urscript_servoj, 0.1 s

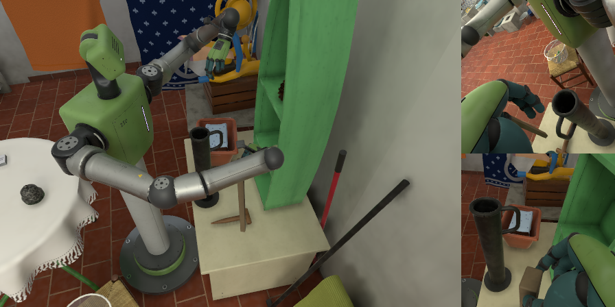R joints 92 9 -88 53 135 -91 -45, 527 42 585, -46 -8 -88, -18 98 1, 16, tips 15 26 124, 16 67 125, 6 45 62, -10 43 55, -22 42 51. L joints 75 87 -36 111 142 -108 -53, 292 364 734, 0 0 -100, 16 99 0, 52, tips 15 -13 124, 24 -80 126, 7 -81 125, -10 -40 67, -21 -39 59. Camera 741 -643 1411, -24 64 -73, 94 35 0
servoj([1.6011, 0.1487, -1.5273, 0.9188, 2.3569, -1.5864, -0.7907]) # right
rq_move(213) # right
set_thumb([0.015, 0.026, 0.124]) # right
set_index([0.016, 0.067, 0.125]) # right
set_middle([0.006, 0.045, 0.062]) # right
set_ring([-0.010, 0.043, 0.055]) # right
set_little([-0.022, 0.042, 0.051]) # right
servoj([1.3073, 1.5187, -0.6246, 1.9372, 2.4786, -1.8847, -0.9244]) # left
rq_move(117) # left
set_thumb([0.015, -0.013, 0.124]) # left
set_index([0.024, -0.080, 0.126]) # left
set_middle([0.007, -0.081, 0.125]) # left
set_ring([-0.010, -0.040, 0.067]) # left
set_little([-0.021, -0.039, 0.059]) # left

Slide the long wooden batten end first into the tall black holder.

servoj([1.6111, 0.1662, -1.5174, 0.9424, 2.3581, -1.5698, -0.7522]) # right
rq_move(253) # right
set_thumb([0.016, 0.040, 0.120]) # right
set_index([0.017, 0.054, 0.121]) # right
set_middle([0.006, 0.044, 0.063]) # right
set_little([-0.021, 0.041, 0.051]) # right
set_thumb([0.015, -0.014, 0.124]) # left
set_index([0.024, -0.081, 0.126]) # left
set_middle([0.007, -0.080, 0.125]) # left
